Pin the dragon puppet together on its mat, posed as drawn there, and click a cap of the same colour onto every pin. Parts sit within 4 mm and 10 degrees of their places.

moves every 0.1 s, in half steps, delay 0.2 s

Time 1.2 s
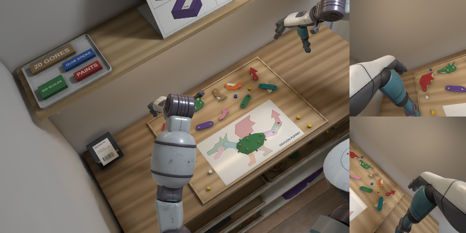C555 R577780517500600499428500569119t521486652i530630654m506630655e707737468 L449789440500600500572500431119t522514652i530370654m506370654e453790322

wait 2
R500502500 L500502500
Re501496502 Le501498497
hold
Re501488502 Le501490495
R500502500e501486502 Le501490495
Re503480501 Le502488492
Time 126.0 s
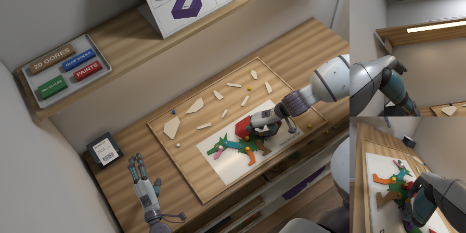C555 R539843447500600500403500523005t524539633i527574635m509554586e665737466 L425804397492540591541585467119t522514652i530370654m506370654e494828243

hold
Rt500499500i499504500m500500503
R500498500i500502500m500500505
R500484500m500500506
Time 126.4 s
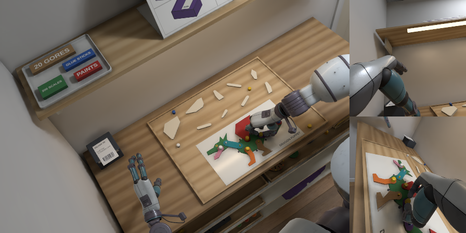C555 R539843447500600500403500523010t524536633i526577635m509554586e665737466 L425804397492540591541585467119t522514652i530370654m506370654e494828243

R500468507
R497462534502498499500
R496470565500496500500e503462501
R494482592500494500500m500500501
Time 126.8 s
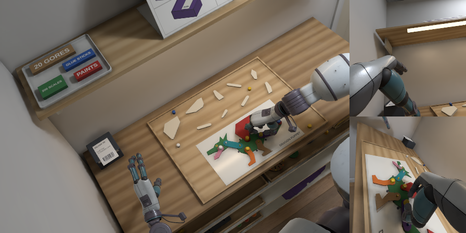C555 R539840448500600500403500524010t524536633i526579635m509554592e666736466 L425804397492540591541585467119t522514652i530370654m506370654e494828243

R492492605500492500500
R492500609499492498500e483480507
R492498609500492500500e483488507
R494498608500492500500e476490510
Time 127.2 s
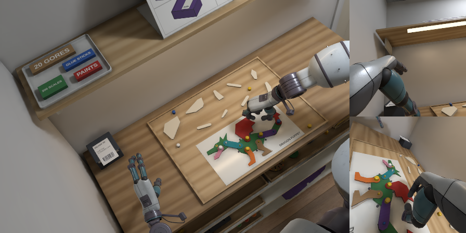C555 R538836464500600500402500519010t524536633i526579635m509554593e665728466 L425804397492540591541585467119t522514652i530370654m506370654e494828243

R494500608502492499500e469492511
R492498609502492499500e469500511
R493500606500492500500e471512510
R496506600500494500500e473524509
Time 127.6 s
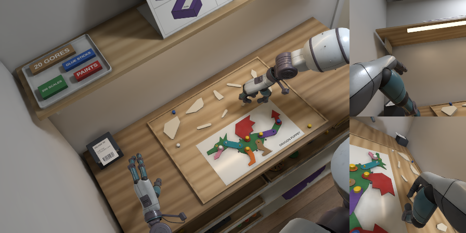C555 R536836487500600500401501513010t524536633i526579635m509554593e660726468 L425804397492540591541585467119t522514652i530370654m506370654e494828243

R494500592503494501500e474526506
R497504569503494501500e475524505
R498510543
R499510519
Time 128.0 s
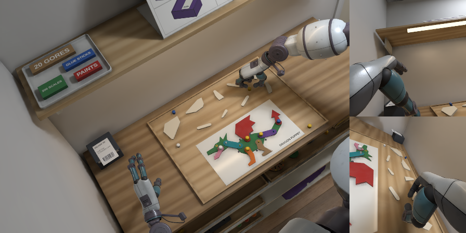C555 R534836508500600500400500508010t524536633i526579635m509554593e654730470 L425804397492540591541585467119t522514652i530370654m506370654e494828243

R501502506
hold
hold
hold
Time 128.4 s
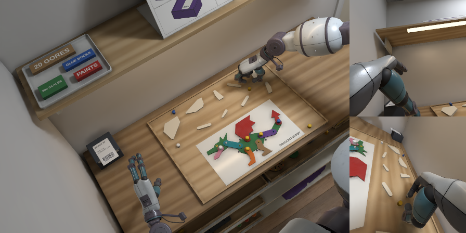C555 R534837514500600500400500507010t524536633i526579635m509554593e652733471 L425804397492540591541585467119t522514652i530370654m506370654e494828243

hold
R498506489
R498512480
R497530483
